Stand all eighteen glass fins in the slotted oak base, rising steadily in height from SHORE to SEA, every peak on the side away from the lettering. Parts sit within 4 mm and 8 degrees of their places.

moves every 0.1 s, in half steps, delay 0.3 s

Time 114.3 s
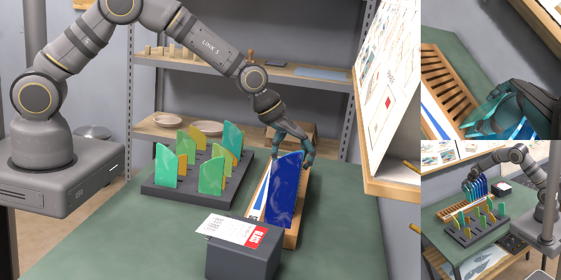C520 R553597489501600500599499488050t512508605i518562605m503578606e455516488

R500494497t500495500i500507500m501502500
R503484498m501501500
R509474506501492502500m500500499
R518468519501482502500
R526468533500470500500
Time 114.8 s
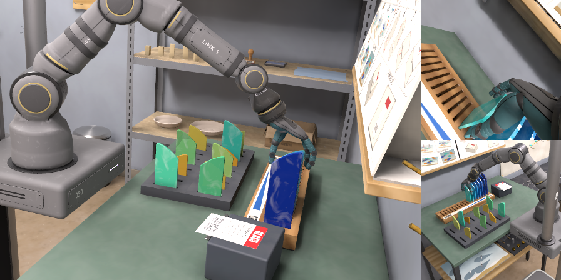C520 R553597489501600500599499488072t512498605i518581606m503584606e455516488

R533472545500458500500
R536478553500450500500
R536484553498444501500
R532488551497444500500
R527490547497444500500
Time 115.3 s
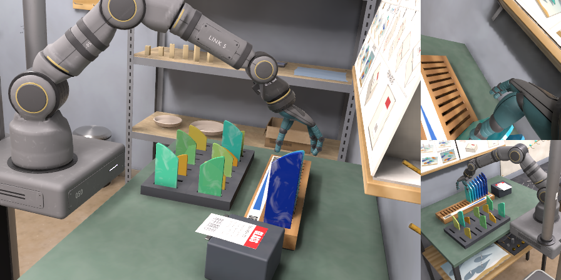C520 R558590495501600500600500508074t512496605i518583606m503583605e457517485

R519492543496444498500
R512494538496444498500
R504496536493444497500
R498498536493444497500
R493498535492444496500
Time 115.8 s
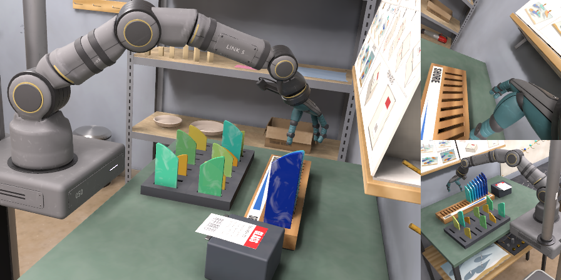C520 R564588507501600497587501549074t512496605i518583606m503583605e465526480

R487498534494444495500
R482496533494444495500
R476496532494444495500
R475494530493444493500
R472496530493444493500
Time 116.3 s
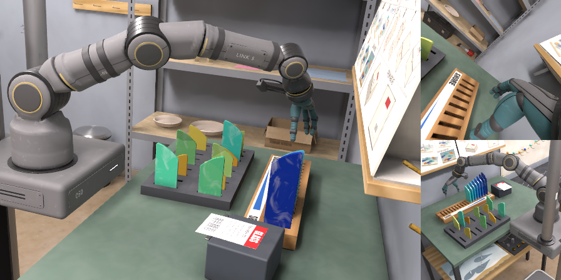C520 R563588515506600493558502581074t512496605i518583606m503583605e470534479

R469496529494444492500
R469496529494444492500
R468496528496446491500
R467496526496446491500
R466496524496444491500
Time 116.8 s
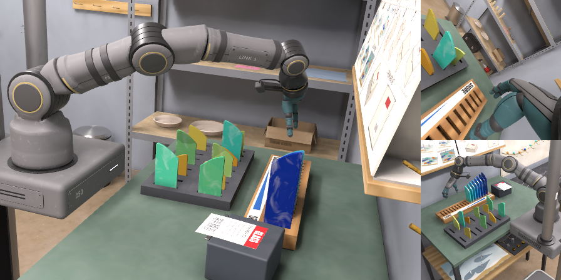C520 R557587522516598492519505598074t512496605i518583606m503583605e472538480

R465494523497444490500
R462494522499444491500
R461492521501444492500
R458492520501444492500
R456492517501444492500
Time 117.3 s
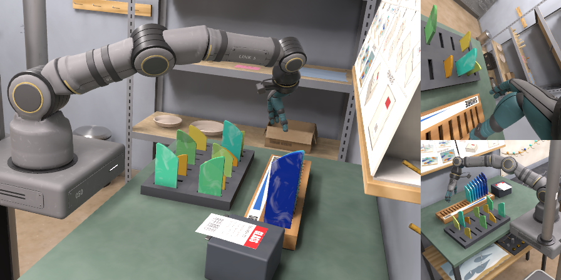C520 R550586528526597498477508597074t512496605i518583606m503583605e472538481

R454492515500444493500
R453492514501444494500
R453494517502444496500
R453494517503444498500
R452498519502444499500
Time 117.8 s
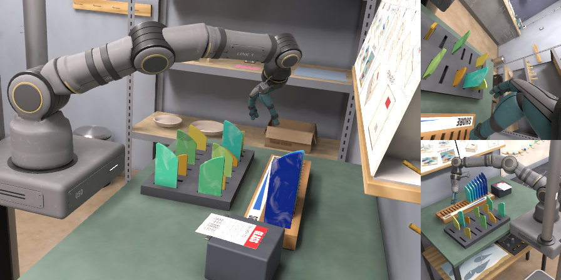C520 R542585532531595509442511581074t512496605i518583606m503583605e472537481

R455500520502444499500
R458504520500444500500
R459508522500446500500
R464516521500450500500
R468524518500458500500
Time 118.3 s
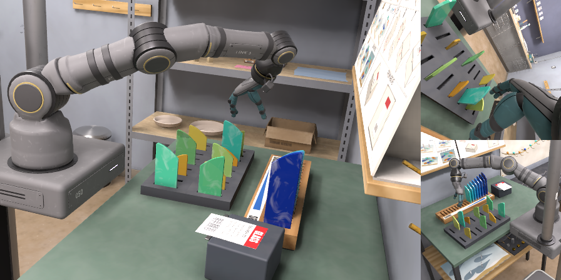C520 R530584537525594525412512545074t512496605i518583606m503583605e472538484

R479528512500468500500
R487526507500482500500
R494518502500492500500
R497510500
hold
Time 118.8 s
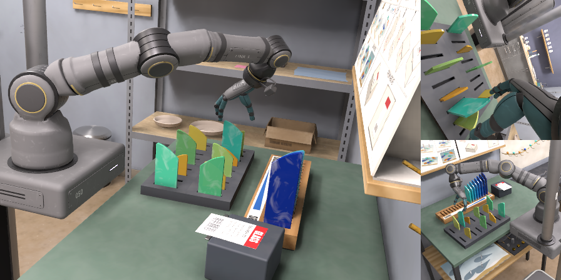C520 R523589541516594531402512514074t512496605i518583606m503583605e473541489

R499500498
hold
hold
R499506498
R499516498500498500500
R500534497
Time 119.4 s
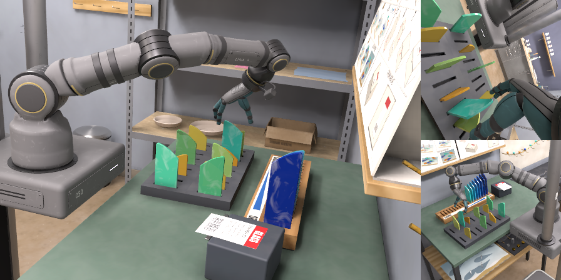C520 R523591542515594532401512512074t512496605i518583606m503583605e473542489

R500546497
R499546498
R499538498t500502500i500498500m500496501
R499524498t500504500i500496500m500494501
R500514497
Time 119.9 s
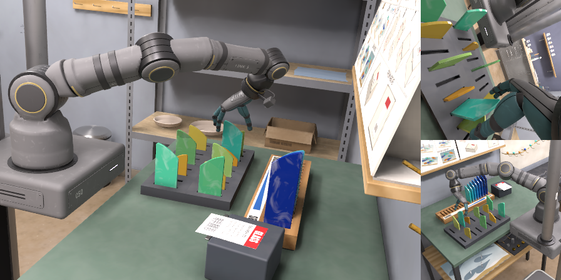C520 R523597542515594532401512511074t512496605i518583606m503583605e474543489

Rt500503500i500497500m500497500
Rt501500500i500501500m500500499
Rt500506500i500497500m500498499
Rt500503500m500495500
Rt500508499i500491499m500490500
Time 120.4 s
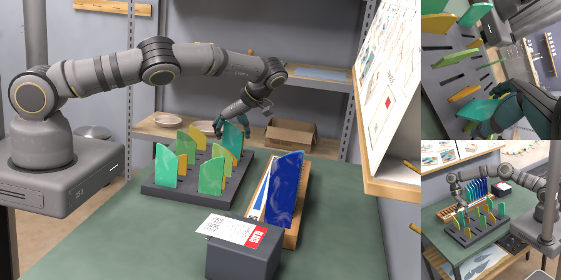C520 R523602542515594532401512511065t513500605i518579606m503577606e475545489

Rt500510499i500490499m500489500
Rt500510500i500490500m500502500
Rt500504500i500500501m500499499
Rt500508500i500499500m501495499
Rt500512499i500496500m501490499
hold
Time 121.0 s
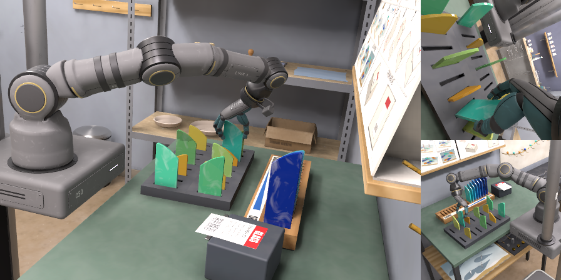C520 R523602542515594532401512511049t513509605i517567605m503574606e475545489

Rt500515498i500493499m500487498
Rt500516498i500494499m500486498
Ri500495499m500485498
hold
hold
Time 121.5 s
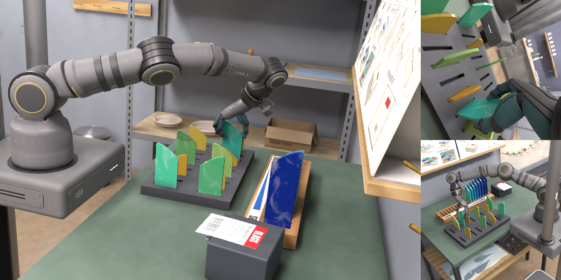C520 R523602542515594532401512511044t514510605i517561605m503573605e475545489

R499488498
R499478498
R499468498
R500464497500502500500
R506466495500510500500
R514470492500520500500
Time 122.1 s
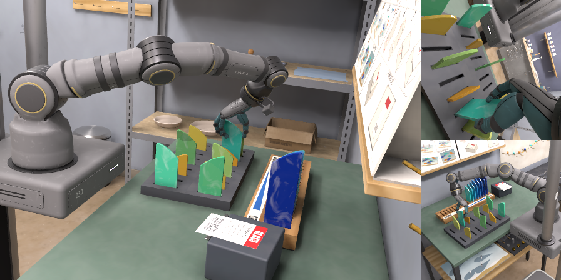C520 R523600542515594532401512511042t514511605i517558604m503573606e474544489

R526478489500534500500
R535484487501544502500
R543490484501550502500t498515498
R544494483500552500500
R546494482500554500500
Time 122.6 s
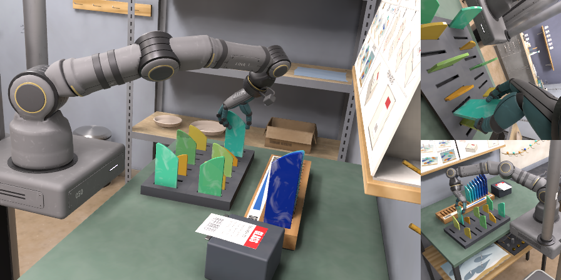C520 R525594541518594530403512521042t514511605i517558604m503573606e474542488

R547494483502556499500
R549494482502556499500
R549494482502556499500
R550494481500554500500
R550494481500554500500
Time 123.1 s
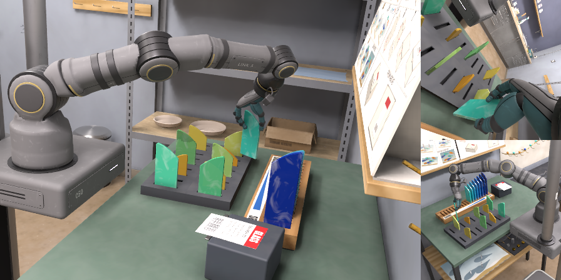C520 R536592538527594520419511558042t513511605i517558604m503573606e474542485

R550494481502554499500
R548494481502556499500
R546494479502556499500
R544496479500556500500
R542496477500554500500
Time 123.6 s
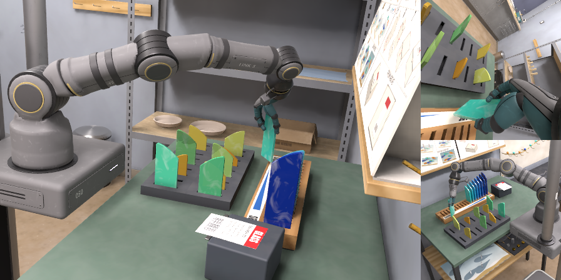C520 R547592534533594507450511586042t513511605i517558604m503573606e473541483

R540496476500554497500
R539496475500556497500
R536496474502556499500
R533496474502556499500
R529498472502554499500
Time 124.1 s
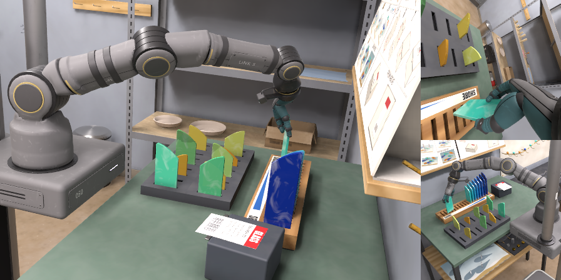C520 R556591530533594494486511598042t513511605i517558604m503573606e473539483

R525496470499554498500
R522496469500554500500
R519496469500556500500
R517496468500556497500t497515498m502485497
R511496467500556497500
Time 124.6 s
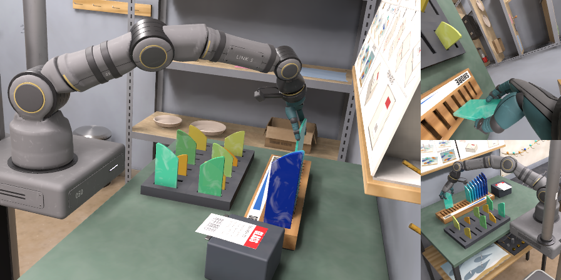C520 R564591523528594480533510594042t513511605i517558604m503573606e471536484

R507496465500554497500
R503496463500554500500
R498496462500556500500
R492498461500556500500t500515498m500485497
R485498459499556498500
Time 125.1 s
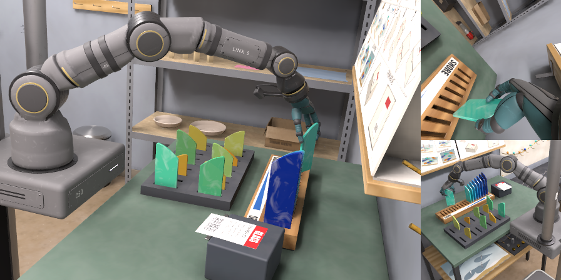C520 R568591516518594471569509572043t511510605i517558604m504573606e468532489

R480496458499554498500
R473496455500554500500
R466496453500556500500t501515498
R461500452500554500500
R460500455500550500500
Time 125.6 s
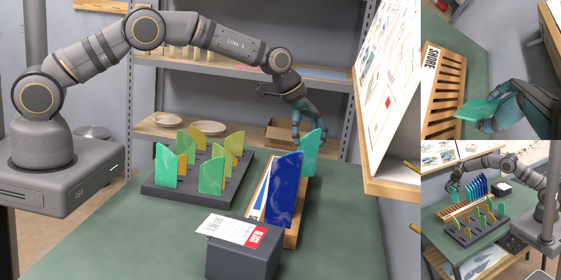C520 R566591507504594466592509537043t511510605i517558604m504573606e465528495

R462500461500542500500
R471500469500532500500
R478502479498522501500
R486502488498514501500
R491504491498508501500
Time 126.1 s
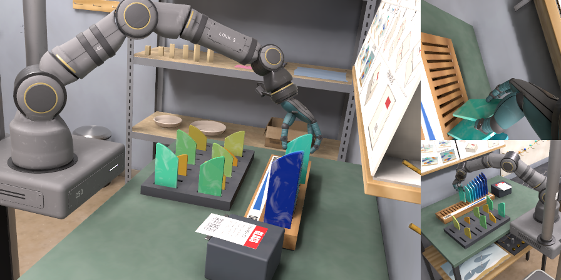C520 R557591497491594467600509499043t513510605i517558604m504573606e460524500

R497502495500504500500
R498500497
Rt501516498m499485497
hold
hold
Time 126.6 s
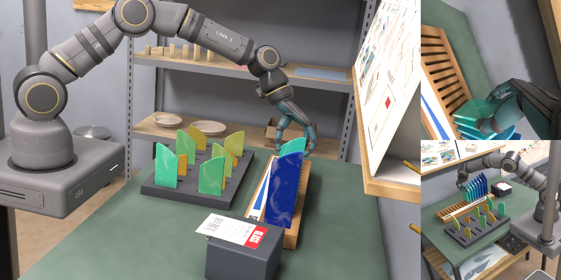C520 R554592494487594468599509487043t513510605i517558604m504573606e459523501

R500500497
R500506497
R500510497
R500512497
R500512497
